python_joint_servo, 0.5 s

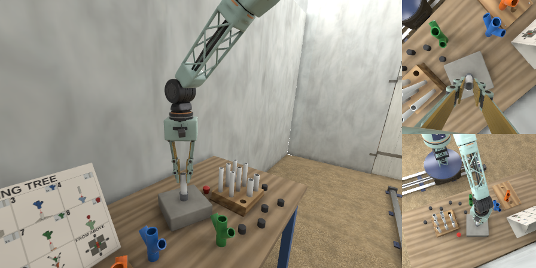R joints -2 67 67 0 47 53, 1012 29 167, -1 0 -100, 78 63 -1, 25. Torso joints 157. Camera 511 494 534, 63 -73 -27, -75 -66 1
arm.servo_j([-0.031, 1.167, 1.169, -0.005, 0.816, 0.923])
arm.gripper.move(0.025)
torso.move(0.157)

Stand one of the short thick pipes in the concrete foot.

arm.servo_j([-0.031, 1.175, 1.169, -0.006, 0.804, 0.924])
arm.gripper.move(0.000)
